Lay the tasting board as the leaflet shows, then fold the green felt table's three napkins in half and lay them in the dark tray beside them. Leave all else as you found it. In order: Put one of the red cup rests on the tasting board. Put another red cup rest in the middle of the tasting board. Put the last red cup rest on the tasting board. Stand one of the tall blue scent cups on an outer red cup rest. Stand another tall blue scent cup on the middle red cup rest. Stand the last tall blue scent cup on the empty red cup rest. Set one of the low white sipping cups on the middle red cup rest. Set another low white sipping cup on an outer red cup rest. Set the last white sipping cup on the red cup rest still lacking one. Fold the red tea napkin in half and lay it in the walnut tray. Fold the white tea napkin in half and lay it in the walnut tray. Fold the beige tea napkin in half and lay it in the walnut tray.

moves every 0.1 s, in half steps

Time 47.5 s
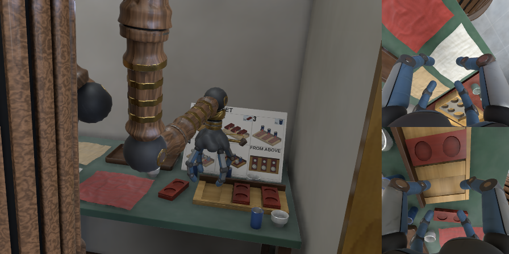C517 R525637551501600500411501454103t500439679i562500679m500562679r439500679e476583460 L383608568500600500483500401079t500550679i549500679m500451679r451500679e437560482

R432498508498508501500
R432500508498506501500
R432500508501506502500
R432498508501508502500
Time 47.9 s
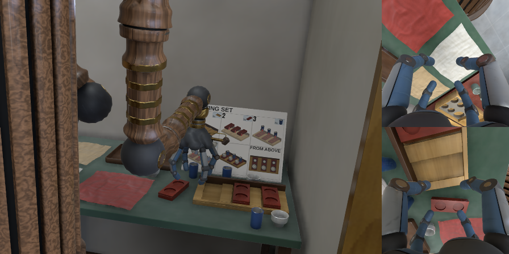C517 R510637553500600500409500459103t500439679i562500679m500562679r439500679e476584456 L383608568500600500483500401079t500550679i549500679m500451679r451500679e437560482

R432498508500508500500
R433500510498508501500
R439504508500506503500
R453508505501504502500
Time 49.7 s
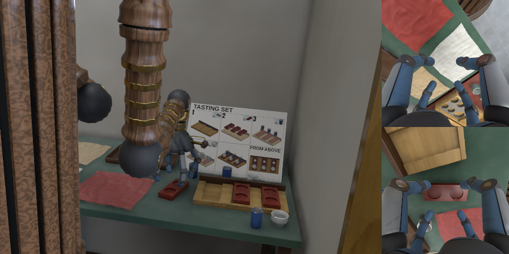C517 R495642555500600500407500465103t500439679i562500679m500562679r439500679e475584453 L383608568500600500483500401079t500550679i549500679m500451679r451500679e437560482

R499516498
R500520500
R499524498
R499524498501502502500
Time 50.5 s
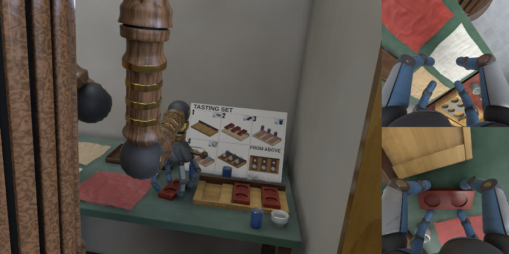C517 R495651555500600500406500465103t500439679i562500679m500562679r439500679e476584452 L383608568500600500483500401079t500550679i549500679m500451679r451500679e437560482

R499508498
hold
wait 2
Rt500505500i495500500m500495500r505500500
Rt500511500i489500500m500489500r511500500
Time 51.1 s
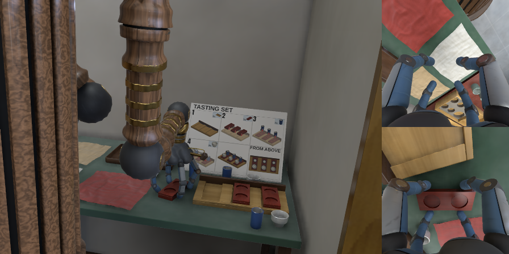C517 R495652555500600500406500465101t500440679i561500679m500561679r439500679e476584452 L383608568500600500483500401079t500550679i549500679m500451679r451500679e437560482

Rt500512500i488500500m500488500r512500500
Rt500512500i488500500m500488500r512500500
Rt500501500i497501500m501497500r500499500
Rt500504498i495501498m501494498r507498498
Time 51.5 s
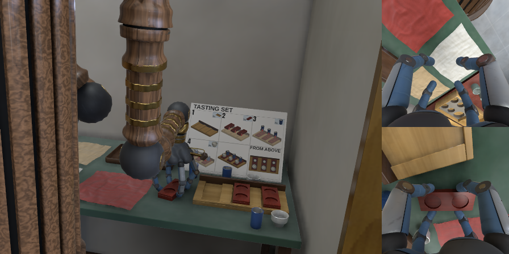C517 R495652555500600500406500465083t500449679i551499679m499551679r447502679e476584452 L383608568500600500483500401079t500550679i549500679m500451679r451500679e437560482

Rt500508497i488502496m502488496r514497496
Rt500512496i483502494m502483494r519497494
Rm502484495
Ri485504496
Rm504487496r516494495
Ri487506496
Rm505487496r516493495
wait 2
Ri487507496m506487496r516492495
hold
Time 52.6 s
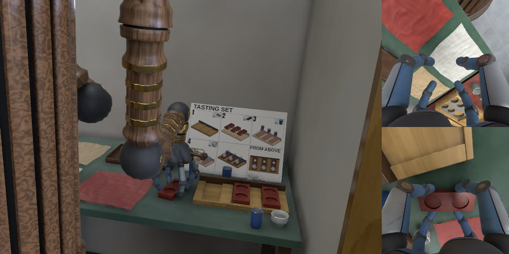C517 R495652555500600500406500465078t500451678i548498678m497548678r450503678e476584452 L383608568500600500483500401079t500550679i549500679m500451679r451500679e437560482

Rr516491495
hold
R499494498
R499488498t500511497i487508496m507487496r516490495
R499480498
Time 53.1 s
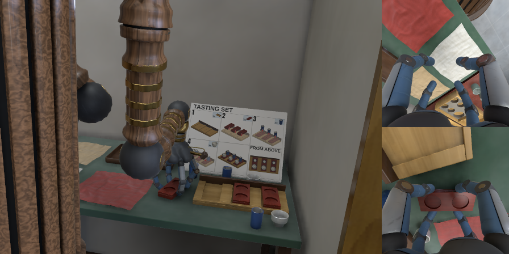C517 R495651555500600500406500465078t500451678i548498678m497548678r450502678e476584452 L383608568500600500483500401079t500550679i549500679m500451679r451500679e437560482

R499470498
R500462497i487509496m508487496r516489495
R504454499
R515458496500498500500e488496514
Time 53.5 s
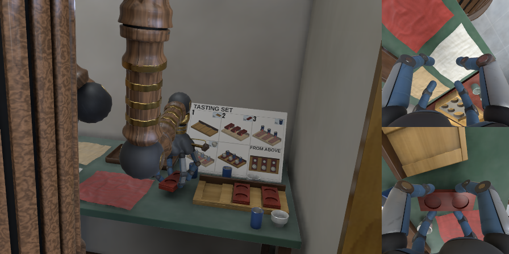C517 R496642555500600501406500465078t500450678i549498678m497548678r450502678e476584452 L383608568500600500483500401079t500550679i549500679m500451679r451500679e437560482

R527466496500494500500
R536478494500492500500
R546490494499490498500
R548496492499490498500i487510496m509487496r516489495
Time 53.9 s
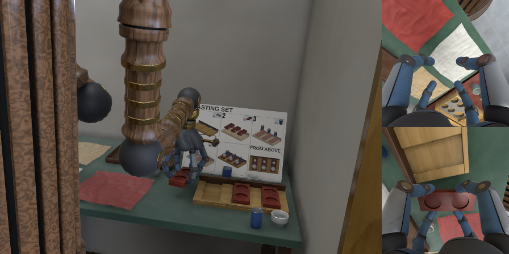C517 R505639554500600500409500459078t500450678i549498678m497548678r450502678e475584454 L383608568501600500483500401079t500550679i549500679m500451679r451500679e437559482

R548498492500490500500
R548498492500490500500
R548498492499490498500
R546498494500490497500m510487496
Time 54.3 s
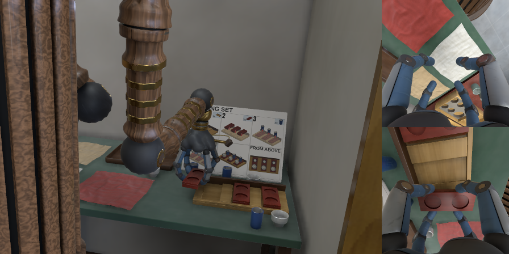C517 R515639553500600500412500452078t500450678i549498678m497548678r450502678e475583457 L383608568500600500483500401079t500550679i549500679m500451679r451500679e437559482

R546498494502490499500
R548498492500490500500
R548498492500488500500
R543500493500490497500i487511496m511487496
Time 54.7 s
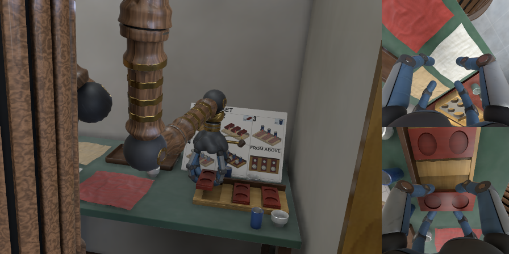C517 R526639552499600500417499445078t500450678i549498678m497548678r450502678e476582460 L383608568500600500483500401079t500550679i549500679m500451679r451500679e437559482

R536502494500494497500
R523504497500496500500
R512510498
R502510499
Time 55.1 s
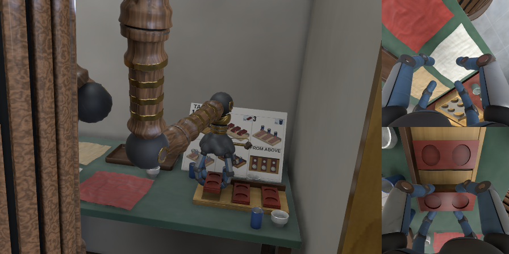C517 R531641551499600500418499443079t500450678i549498678m498549678r450502678e477582463 L383608568500600500483500401079t500550679i549500679m500451679r451500679e437559482

hold
hold
hold
R499500498
R500502500502500499500
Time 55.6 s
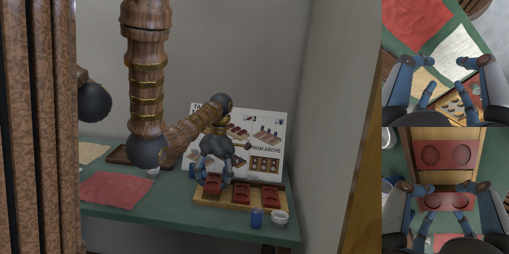C517 R531642551500600500418500443079t500450678i549498678m498549678r450502678e477582462 L383608568500600500483500401079t500550679i549500679m500451679r451500679e437559482

R498504501
R497506500
R497510500
R497512500
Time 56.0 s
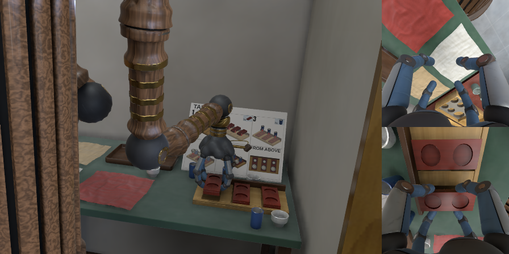C517 R531644552500600500418500443079t500450678i549498678m498549678r450502678e477582462 L383608568500600500483500401079t500550679i549500679m500451679r451500679e437559482

R498514501
R499512498
R499510498
R499508498
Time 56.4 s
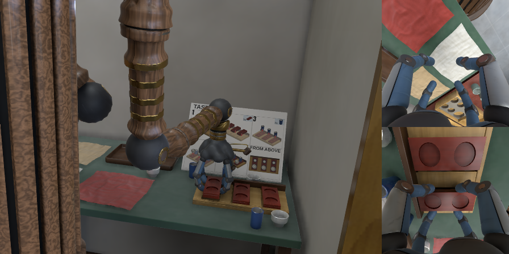C517 R531647552500600500418500443079t500450678i549498678m498549678r450502678e478582462 L383608568500600500483500401079t500550679i549500679m500451679r451500679e437559482

R499506498
R499504498
hold
hold
